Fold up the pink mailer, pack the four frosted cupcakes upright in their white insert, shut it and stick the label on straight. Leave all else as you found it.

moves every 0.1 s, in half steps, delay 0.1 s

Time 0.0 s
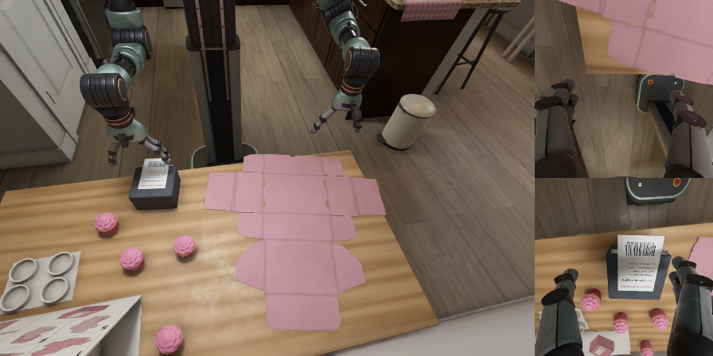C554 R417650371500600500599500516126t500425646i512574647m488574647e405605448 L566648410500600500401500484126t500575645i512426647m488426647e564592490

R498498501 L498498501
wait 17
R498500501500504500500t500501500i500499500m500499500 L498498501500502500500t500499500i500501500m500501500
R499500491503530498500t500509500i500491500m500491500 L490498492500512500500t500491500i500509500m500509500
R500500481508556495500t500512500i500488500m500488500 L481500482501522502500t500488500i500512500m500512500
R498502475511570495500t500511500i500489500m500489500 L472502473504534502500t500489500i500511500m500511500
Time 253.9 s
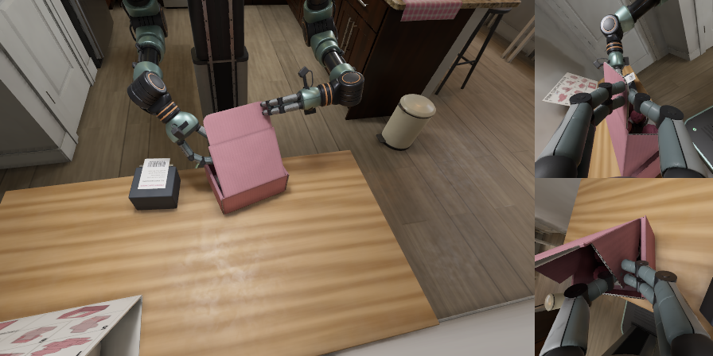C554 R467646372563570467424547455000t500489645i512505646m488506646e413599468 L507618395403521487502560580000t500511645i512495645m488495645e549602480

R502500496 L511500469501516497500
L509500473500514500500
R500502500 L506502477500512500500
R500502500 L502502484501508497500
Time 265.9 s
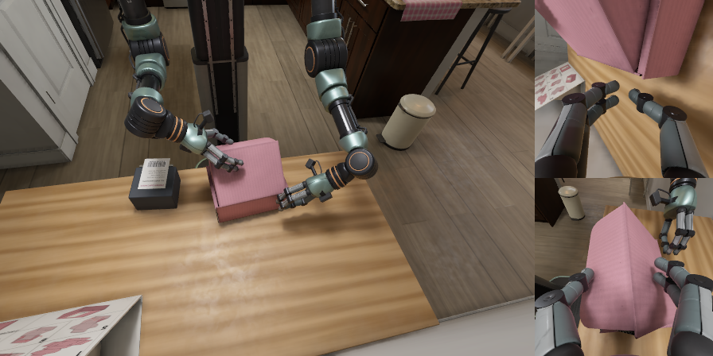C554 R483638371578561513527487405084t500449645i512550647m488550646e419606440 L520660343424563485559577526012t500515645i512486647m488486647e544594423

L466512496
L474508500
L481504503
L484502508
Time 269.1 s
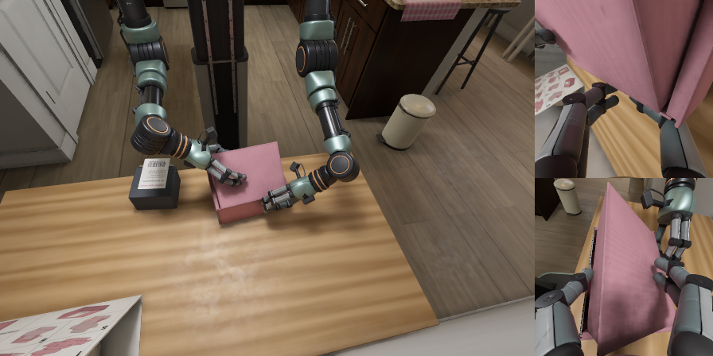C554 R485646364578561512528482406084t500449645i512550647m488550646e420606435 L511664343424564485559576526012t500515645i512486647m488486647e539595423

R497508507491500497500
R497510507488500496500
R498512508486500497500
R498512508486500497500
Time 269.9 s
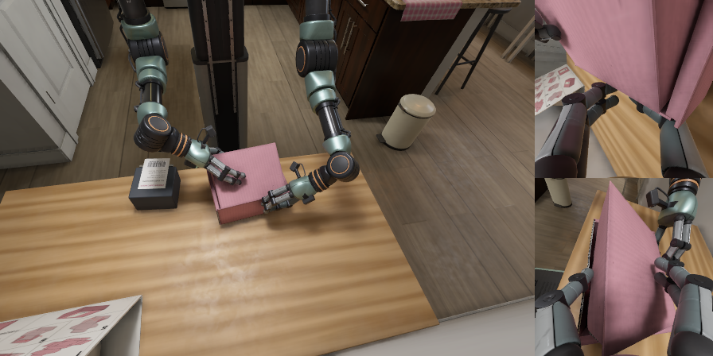C554 R484650366581558503527467410085t500449645i512550647m488552647e418606441 L511664343424564485559576526012t500515645i512486647m488486647e539595423

R499502503m500496501
R499502503497500499500t500502500m500498500
Rt500505500i500497500m500496500
Rt500510500i500493500m500493500
R501500502500500500500t500509500i500494500
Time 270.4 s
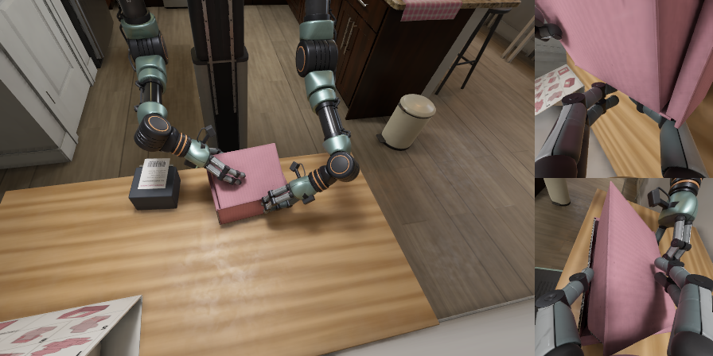C554 R484650367582558502527465410084t500449646i512549647m488552647e418606442 L511664343424564485559576526012t500515645i512486647m488486647e539595423

R499498506504500502500t500501500i500501500m500498500
R496498512509500503500t500495500i500506500m500501500
R495500515512500504500t500493500i500508500m500502500
R495500515515500505500t500494500i500507500m500501501 Li500500499
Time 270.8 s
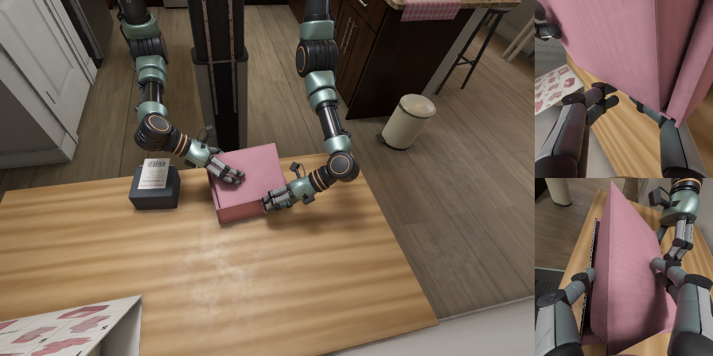C554 R484650367581559504527468409083t500450646i512547647m488555646e418606442 L511664343424564485559576526013t500515645i512486647m488486647e539595423

R495500518518500505500t500495500i500506500m500500501
R495502518520500506500t500493500i500508500m500502501
R494508516522500507500t500494500
R495512515519500507500m500496502 Li500500501
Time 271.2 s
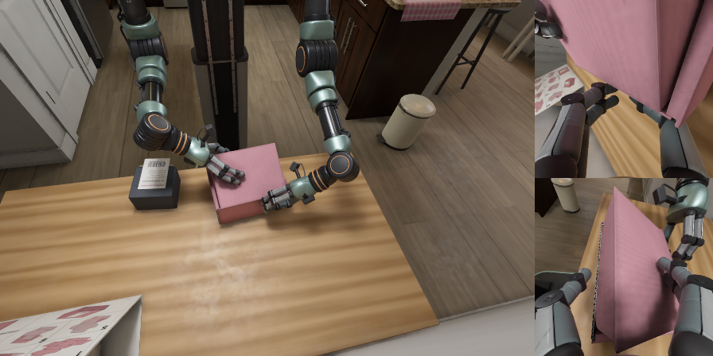C554 R483650370579560510528480406099t500444646i512555647m488565645e418606441 L511664343424564485559576526012t500515645i512486646m488486647e539595423

R496510512518498505500m500495502
R497508509516498506500m500493502
R497510509510500505500m500491502
R497512509m500490502
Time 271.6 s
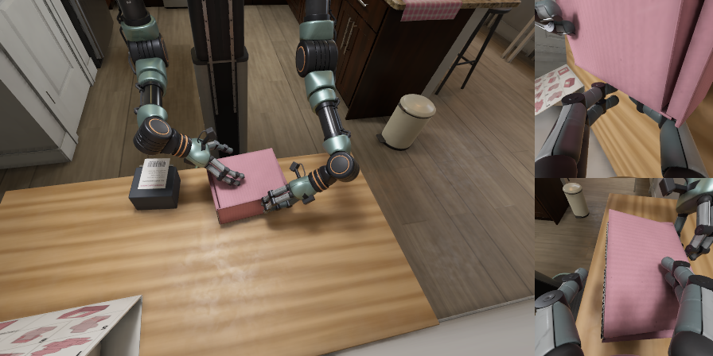C554 R483651372577562518529492405106t500440646i512559647m488567646e419606438 L511664343424564485559576526013t500515645i512486647m488486647e539595423

R498512508m500489502
R499510506m500489502
R499510506m500488502
R499510506
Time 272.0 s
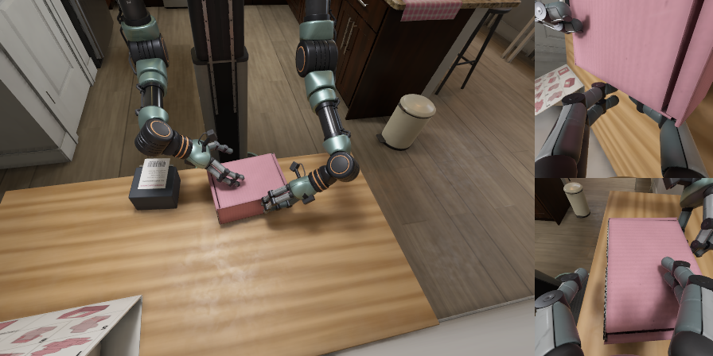C554 R482654373576562518529493404105t500439646i512559647m488565646e419606438 L511664343424564485559576526013t500515645i512486647m488486647e539595424

Rm500489502
hold
hold
R496490505506500501500t500507500i500493500m500488501 L516492502t500495500i500505500m500505500
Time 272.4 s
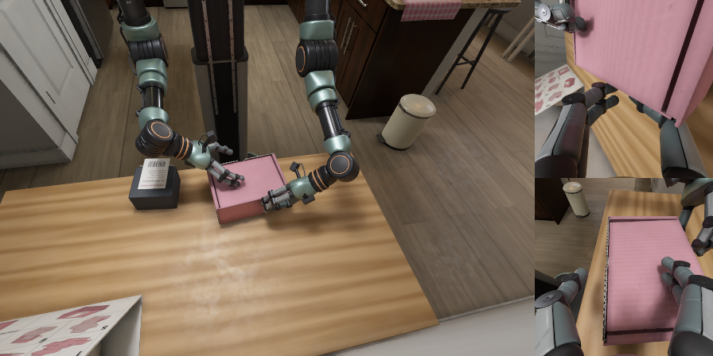C554 R482654373576562518529493404104t500439646i512559647m488562646e419606439 L511664343424564485559576526013t500515645i512486647m488486647e539595423

R493476507503500501500t500511499i500489499m500487500 L532486501
R484472508487500492500m500489500 L542480501t500495500i500506500m500505500
R471480514474500481500t500507500i500489500m500489500 L544476505t500495500i500506500m500505500
R457492519460502476500t500505500i500488500m500488500 L545470511t500495500i500506500m500505500
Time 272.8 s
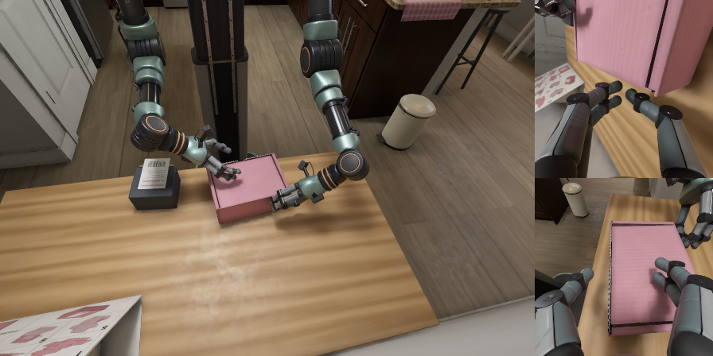C554 R479650374580559513528483405081t500450645i512548646m488547647e413606443 L519660343424564485559576526001t500510645i512492647m488491647e543595424

R445502519455504475500t500505500i500487500m500489500 L544468516t500499500i500501500m500501500
R444508520454504477500t500507500i500488500m500488500 L550460525t500493497i500506497m500506498
R447512518458504480500t500508500i500488500m500488500 L554450534t500485492i500513494m500512494
R451514516463506484500t500508500i500488500m500488500 L548444548503498501500t500477486i500519490m500519490
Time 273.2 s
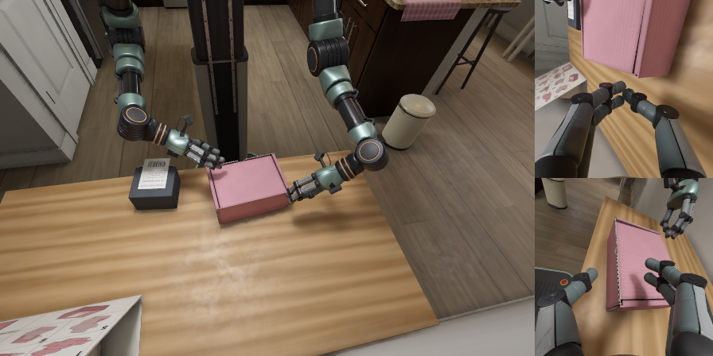C554 R469651377588548496522453414062t500455646i512535647m488535647e400603453 L528653347425564485559576526000t500505644i512496646m488495646e548596428

R451514516465506487500t500511500i500488500m500487500 L533442555508494504500t500480488i500516492m500516492
R453512516467506490500t500512500i500490500m500494500 L510454548517484511500t500488493i500510495m500510495
R453512516468508492500t500512500i500495500m500494500 L492470536527474516500t500495497i500505498m500504498
R455512515470508494500t500512500i500496500 L483484525532468520500t500501500i500499500m500499500
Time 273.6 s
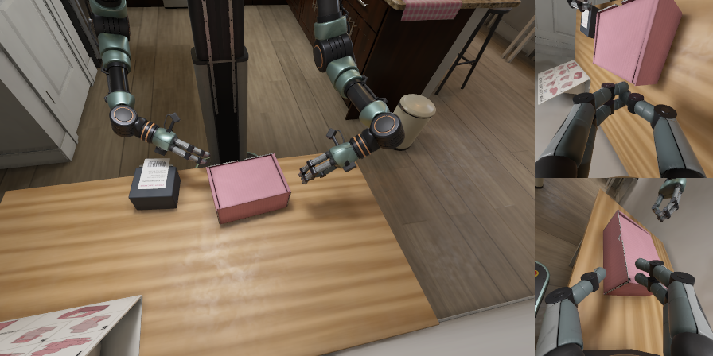C554 R459653380591537481513431429037t500468646i512522647m488523647e388597459 L534643357423562484553576538000t500502643i512498645m488498645e554599440

R457514514472508494500t500503499i500497499m500495499 L483490518533468521500t500502501i500498501m500498501
R457512514472508494500t500510497i500490497m500490497 L483492514536470522500m500498501
R456512517471510495500t500502500i500499500m500498500 L484494513536470522500t500501500
R456510517472510497500t500510498i500495499m500494498 L482494512533470521500
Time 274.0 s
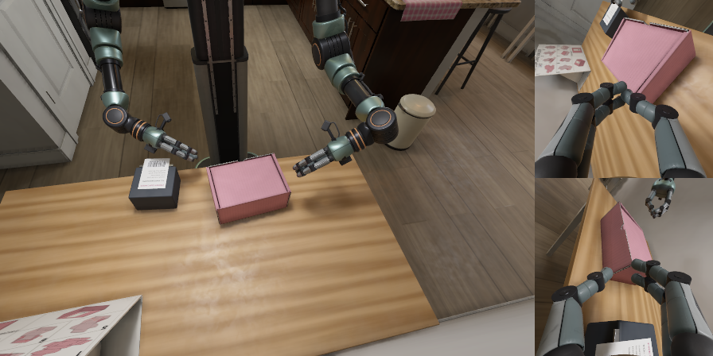C554 R448657383590527467505416446019t500479644i512516645m488515645e382592464 L530640360418554480527567570000t500505644i512496646m488496646e554601448

R456510517472510497500t500499501i500504501m500505501 L481496510535472520500
R456510517470512498500t500499501i500504501 L479496509536474522500
R453512516471514500500i500504501 L478496507536474522500
R453510516469514501500 L477498505534476523500i500501500m500501500
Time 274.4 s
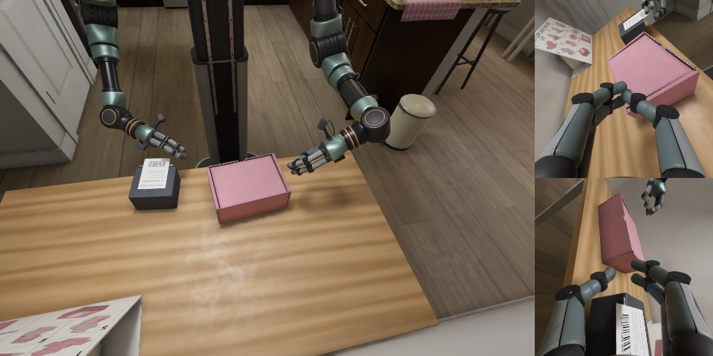C554 R439659386588518456501407462022t500479645i512519646m488518646e380591466 L526640362415548477504550586000t500505644i512496646m488496646e553602450

R452510517468516502500 L474498505537476524500
R448510520466518503500 L474498505537478524500t500499500
R447510521466520503500 L474498505537478524500
R453508519469518504500 L473500503538478525500
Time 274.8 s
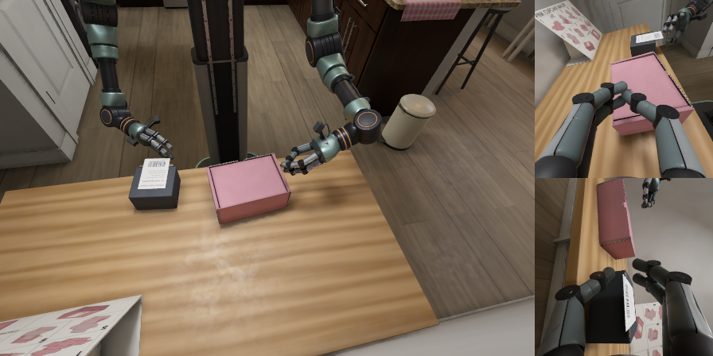C554 R426661390580506440499401489024t500479645i512520646m488520646e380590467 L520639362412539473479519596000t500505644i512497646m488496646e549604453

R464504514475514502500 L475500502534482523500
R479502509486510500500 L484500501523488513500t500499500i500501499
R495500503496504501500 L494498502508496504500
L499498503
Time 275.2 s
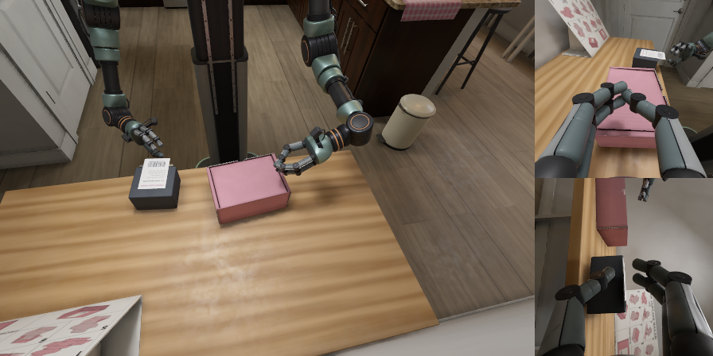C554 R421662391575500434500400500024t500479645i512520646m488520646e381591466 L516639362411534471469500595000t500505644i512497646m488496646e547604454

hold
hold
hold
R500498486
R501498473500498500500
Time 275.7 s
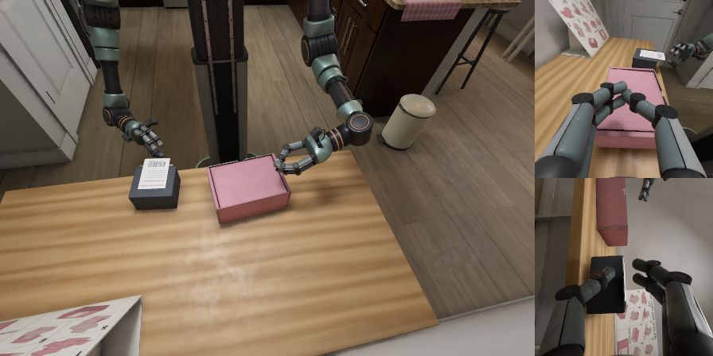C554 R421662391575500434500400500024t500479645i512520646m488520646e381591466 L516639363410534471469500595000t500505644i512496646m488496646e547604454

R503500465
R501500466
R502500470
R501498476500498500500
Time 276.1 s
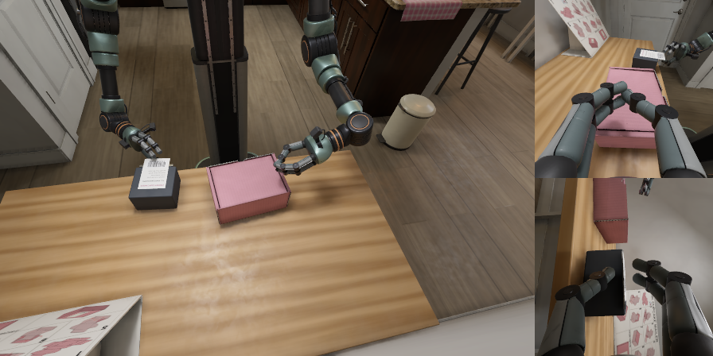C554 R422662384576500435500400500024t500479645i512520646m488520646e381593462 L516639362410534471470500595000t500505644i512496646m488496646e547604454

R501498487
R501498497500500500500
hold
hold
hold
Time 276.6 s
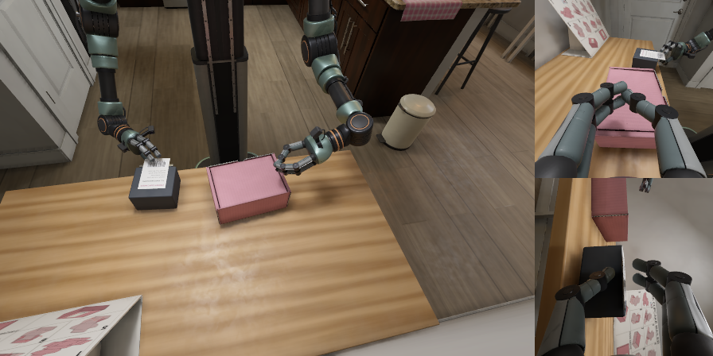C554 R422662381576500435500400500024t500479645i512520646m488520646e381594460 L516639363410534471470500595000t500505644i512496646m488496646e547604454

hold
Rt500505500i500496500m500496500
hold
Rt500505500i500496500m500496500
Rt500505500i500496500m500496500
Rt500505500i500496500m500496500
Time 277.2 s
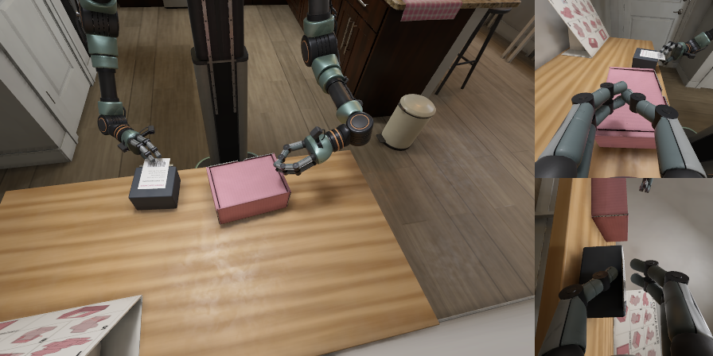C554 R422662381576500435500400500016t500483645i512516646m488516646e381594460 L516639363410534471470500595000t500505644i512496646m488496646e547604454

Rt500505500i500496500m500496500
Rt500505500i500496500m500496500
Rt500505500i500496500m500496500
Rt500505500i500496500m500495500
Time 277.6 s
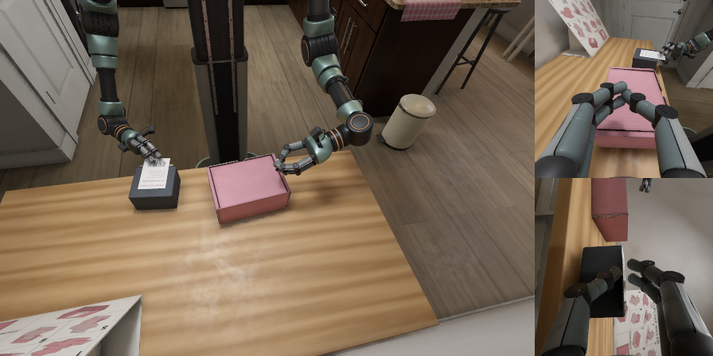C554 R422662381576500435500400500006t500489645i512512646m488512646e381594460 L516639363410534471470500595000t500505644i512496646m488496646e547604454

Rt500504500i500495500m500495500
Rt500503500i500495500m500495500
Rt500501500i500499500m500499500
Rt500507497i500496498m500496498
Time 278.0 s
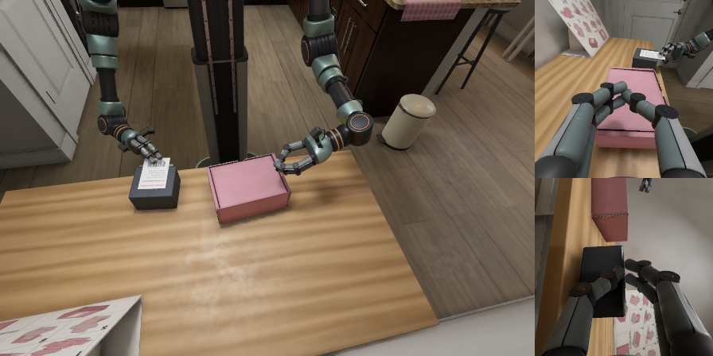C554 R422662381576500435500400500000t500493646i512508647m488508647e381594460 L516639363410534471470500595000t500505644i512496646m488496646e547604454

Rt500513493i500492496m500492496
Rt500516491i500489494m500489494
hold
Rt500515492i500488495m500488495
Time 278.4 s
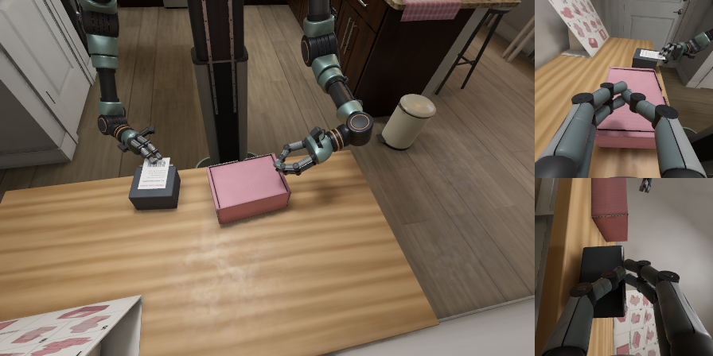C554 R422662381576500435500400500000t500495645i512508646m488507646e381594460 L516639362410534471470500595000t500505644i512496646m488496646e547604454

hold
R499498506
R499494513
R497492521
R497488528
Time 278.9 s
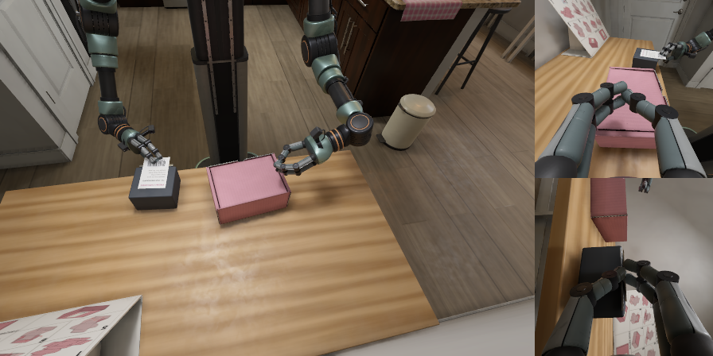C554 R422661383576500435500400500000t500495645i512507646m488507646e381593462 L516639362410534471470500595000t500505644i512496646m488496646e547604454

R497480528502500499500
R495472529504500499500
R497466528508500502500
R501458523510500501500
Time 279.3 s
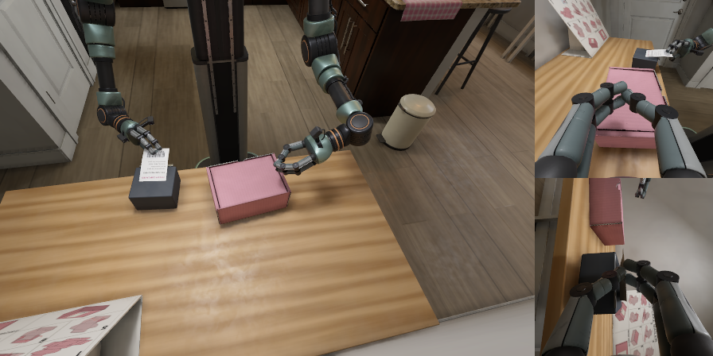C554 R421657388576502435500400497000t500495645i512507646m488507646e378589467 L516639363410534471470500595000t500505644i512496646m488496646e547604454

R510448519512500500500
R523440516513500501500
R541442511513498501500
R562452503510496501500
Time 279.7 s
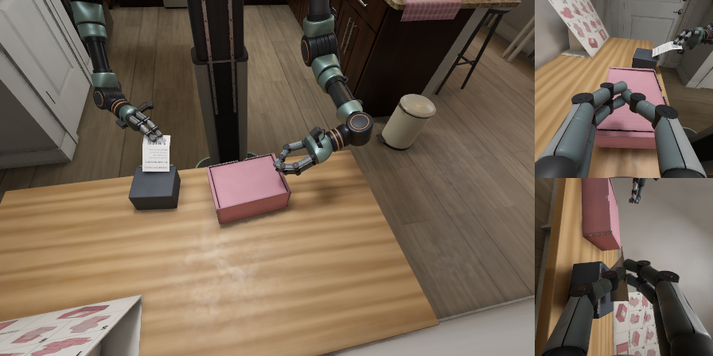C554 R425646392576509436501401488000t500495645i512507646m488507646e371579475 L516639363410534471470500595000t500505644i512496646m488496646e547604454

R577466486508492502500
R585476469506490501500
R585484459506488501500
R587490455507488500500
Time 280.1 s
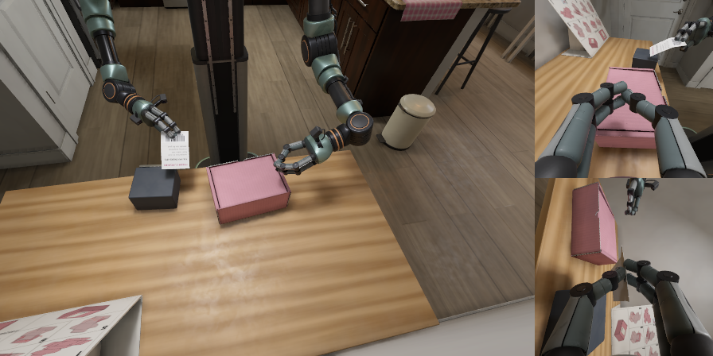C554 R444639386580513442503402482000t500495645i512507646m488507647e377581479 L516639363410534471470500595000t500505644i512496646m488496646e547604454

R589494456507488500500
R590498462507488500500
R592498466508486502500
R589500468509488503500
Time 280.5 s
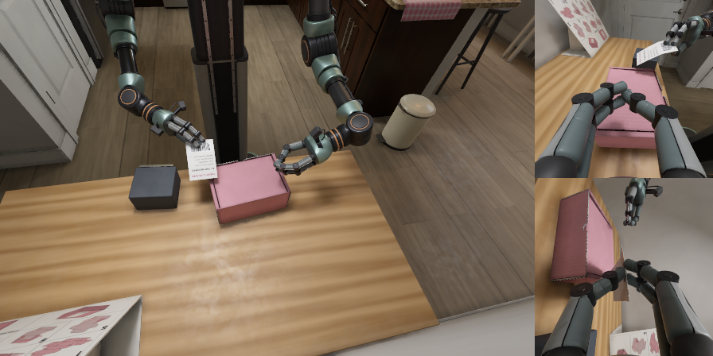C554 R463638377585516450505403477000t500495645i512507646m488507647e395592475 L516639363410534471470500595000t500505644i512496646m488496646e547604454

R581500473508490504500
R567502478507492503500
R553504482507492503500
R545506485507494503500
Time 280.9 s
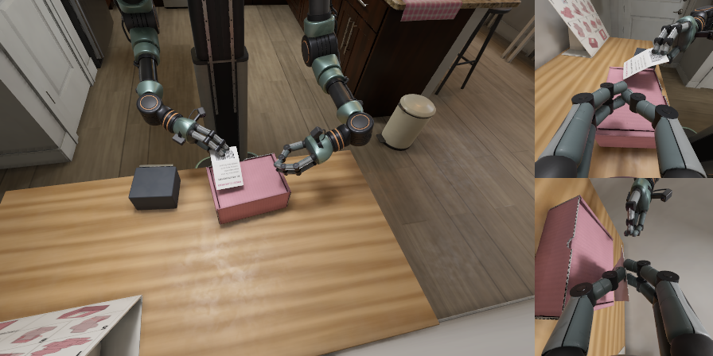C554 R479639372587520456508404472000t500495645i512507646m488507647e410598469 L516639363410534471470500595000t500505644i512496646m488496646e547604454

R537508488507496503500
R532508491507498503500
R523506495
R509502499503500501500
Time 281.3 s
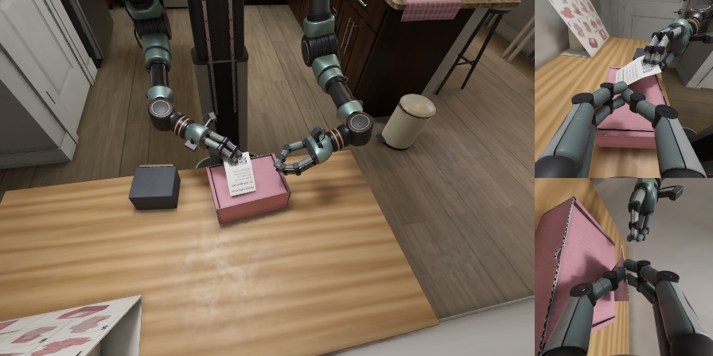C554 R485641369588524458510406468000t500495645i512507646m488507647e417600467 L516639362410534471470500595000t500505644i512496646m488496646e547604454

hold
hold
hold
hold
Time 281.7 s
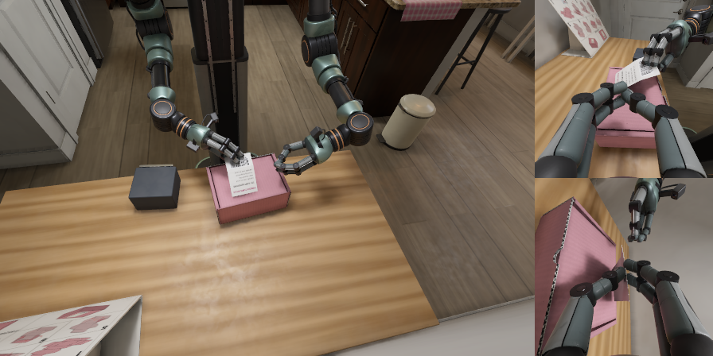C554 R486641369588524459510406467000t500495645i512507646m488507647e418600466 L516639363410534471470500595000t500505644i512496646m488496646e547604454

R500500500493500497500t500514493i500488494m500487494 L487500494
R499502498488500496500 L473502489
R497506499489500498500 L460504483
R496510501 L452510481
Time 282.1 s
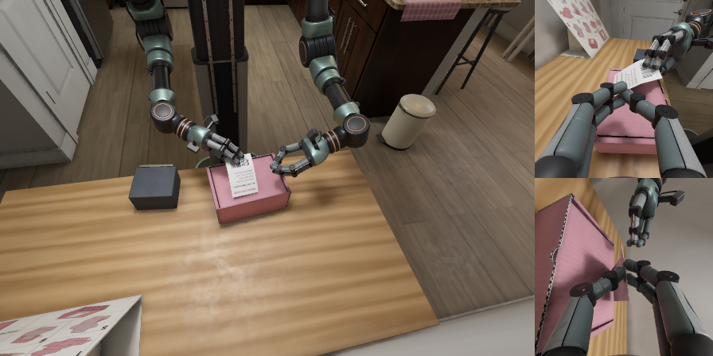C554 R486642368588521457509404472000t500495645i512507646m488507646e418600465 L513640361410534471470500595000t500505644i512496646m488496646e545604453

R497514502 L449512481
R499516503503500501500 L456514484
R501516504506500501500 L463514488
R499514506507500503500 L471514493
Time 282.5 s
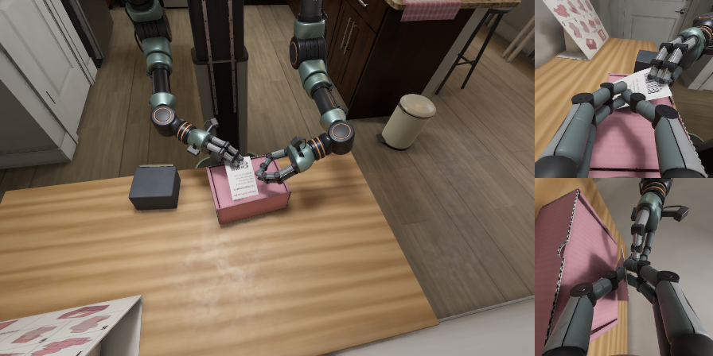C554 R486645369588521457509404472000t500495645i512507646m488507646e417601464 L503643357410534471470500595000t500505644i512496646m488496646e537605449

R499510506507500503500 L477514494
R499508503506500501500 L478514495
R499506503 L480514494
L481516496
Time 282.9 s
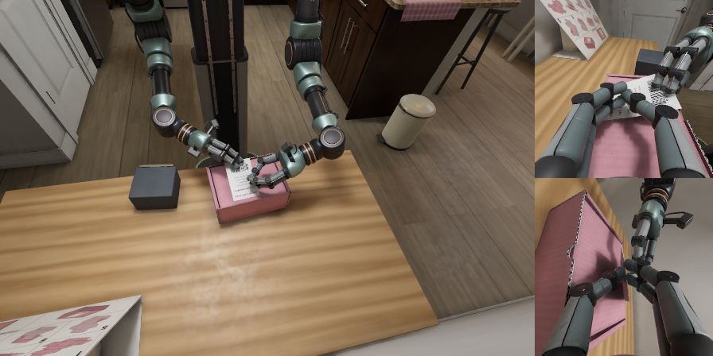C554 R486648369588524458510406468000t500495645i512507646m488507646e417601464 L498646355410534471470500595000t500505644i512496646m488496646e533604446

L483516497
L486514497
hold
hold
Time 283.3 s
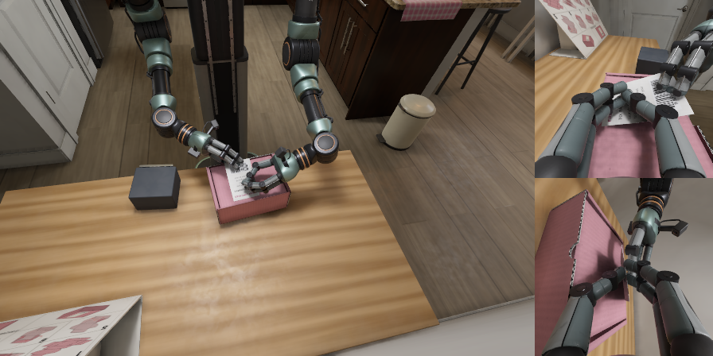C554 R486648369588524458510406468000t500495645i512507646m488507646e417601464 L494650354410534471470500595000t500505644i512496646m488496646e531604444

hold
L499504503
L500510500
Rt500513494m500487493 L500512500
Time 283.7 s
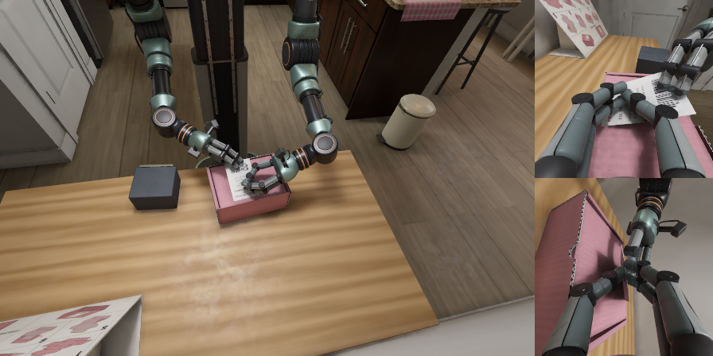C554 R486648369588524458510406468000t500495645i512507646m488507646e417601464 L494651354410534471470500595000t500505644i512496646m488496646e531604444

L499510503
L499508506
L499508506
L498508504t500496498i500504498m500503498
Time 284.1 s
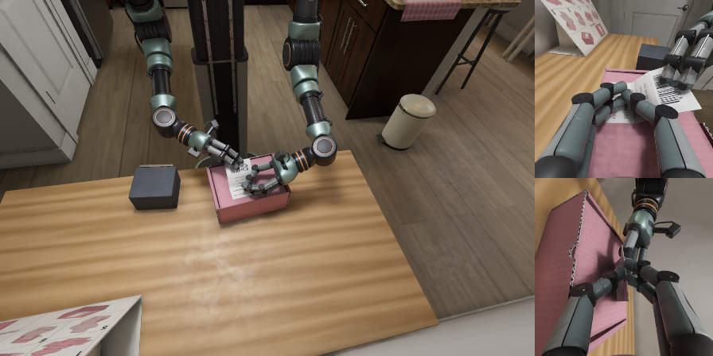C554 R486648369588524458510406468000t500495645i512507646m488506646e417601464 L494653354410534471470500595000t500505644i512496646m488496646e531604443

L498508504t500487493i500510495m500510495
R500498500500500500500 Lt500479487i500517491m500516491
Ri500486494m500489495 Lt500479487i500518491m500517491
Li500517491
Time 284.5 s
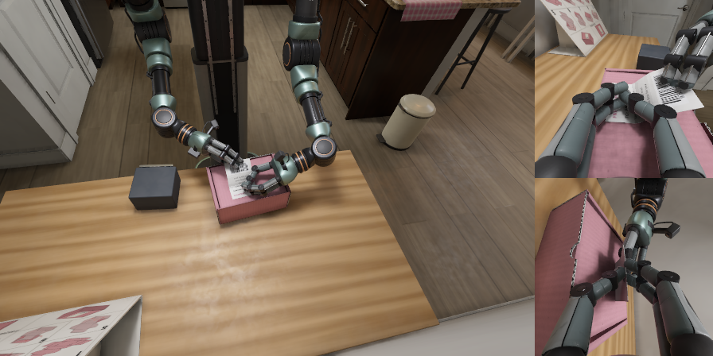C554 R485648369588524458510406468000t500495645i512508647m488506646e417601464 L494653354410533471470500595000t500501642i512498645m488497645e531604443

hold
hold
Rt500507497i500493497m500494497
Rt500501500i500499500m500500499
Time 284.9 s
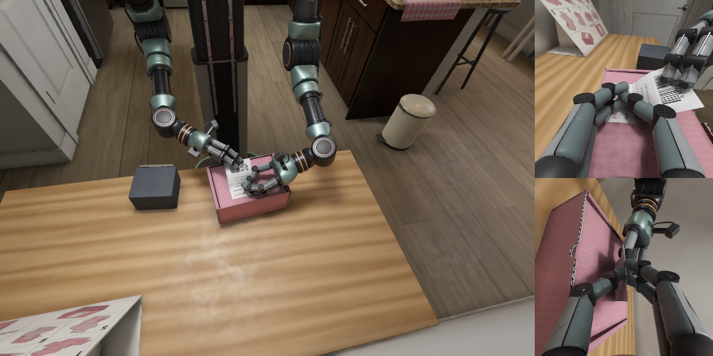C554 R485648369588524458510406468000t500495645i512508647m488506646e417601464 L494653354410533471470501595000t500500642i512499645m488498645e531604443

Rt500498500i500502500m500502500
Rt500497500i500503500m500503500
Rt500496500i500504500m500504500
Rt500490500i500507500m500508500
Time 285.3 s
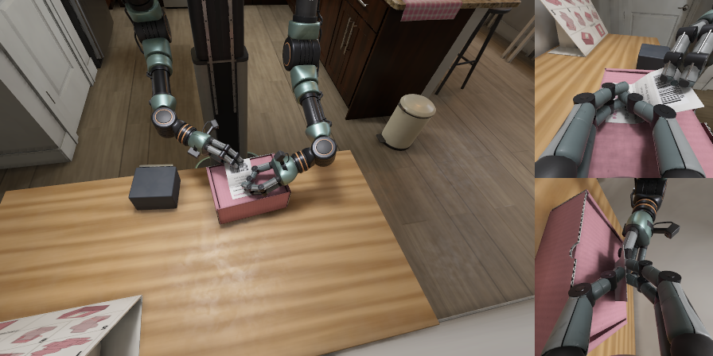C554 R485648369588524458510406468000t500493645i512510647m488508646e417601464 L494653354410533471470501595000t500500642i512499645m488498645e531604443

Rt500486501i500507500m500509501
Rt500485501
Rt500486501
Rt500487501m500502500
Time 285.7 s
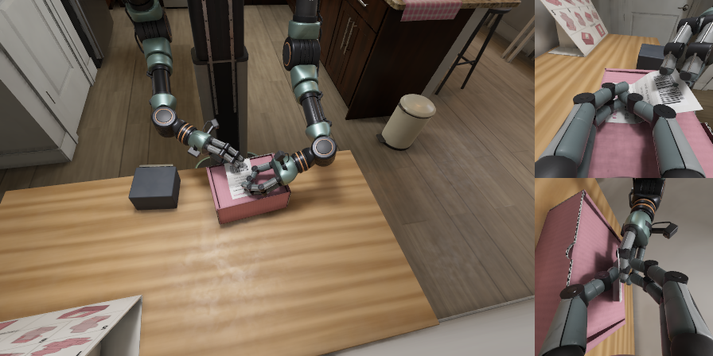C554 R486647369588523458510406468015t500484644i512517647m488517647e417601464 L494653354410533471470501595000t500500642i512499645m488498645e531603443

hold
R498506504t500490501 L499506503
hold
R495506503t500492502
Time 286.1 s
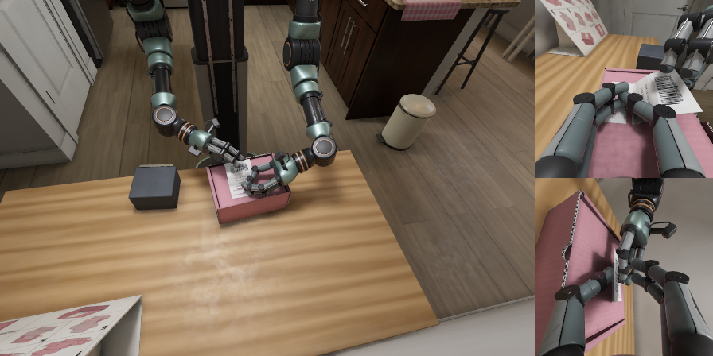C554 R486647369587524458510406467021t500479645i512518647m488518647e418601464 L494653354410533471470501595000t500500642i512499645m488498645e532603443

R492506505
R485504510t500494502
R480502513t500496501
R474500515t500499500
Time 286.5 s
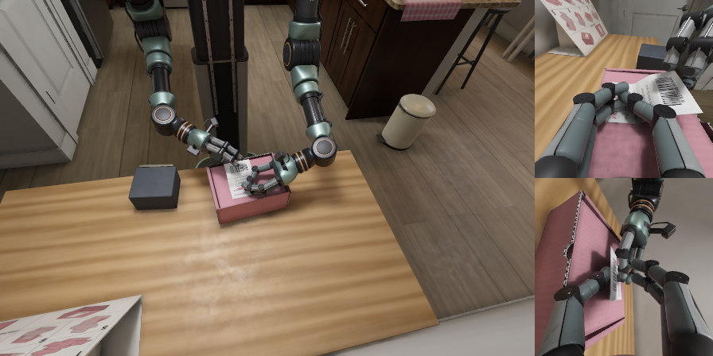C554 R485646370588524458510406467025t500475647i512518647m488518647e417600465 L494653354410533471470501595000t500500642i512499645m488499644e532604443

R471496514t500501500
R470492513t500506499
R466488513t500506499
R456486512t500505499
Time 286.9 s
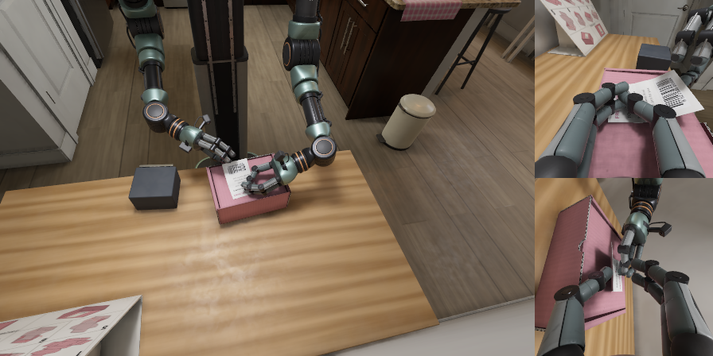C554 R477645373588524458510406468023t500478646i512518647m488518647e409599468 L494653354410533471470500595000t500500642i512499645m488499644e531604443

R446480512t500503499
R434476512 Lt500487493i500512494m500510495
R430472510 Lt500493496i500507497m500505498
R430470503 Lt500499499i500502499m500500501
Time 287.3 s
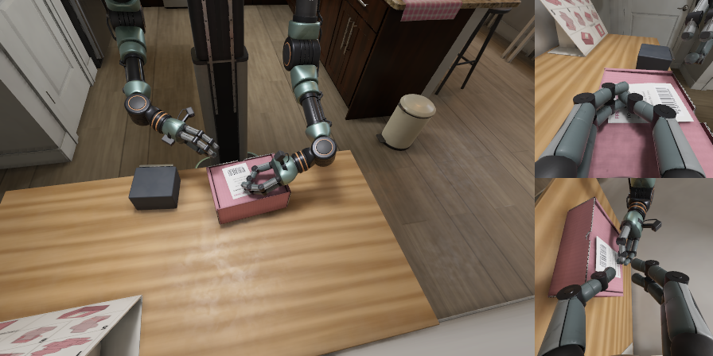C554 R464640375588524459510406468020t500480645i512518647m488518647e392594469 L494653354410533471470500595000t500501643i512498645m488499644e532604443

R437470498 Lt500503501i500498501m500496502
R449474495 Lt500503500
R468484495
R487492499
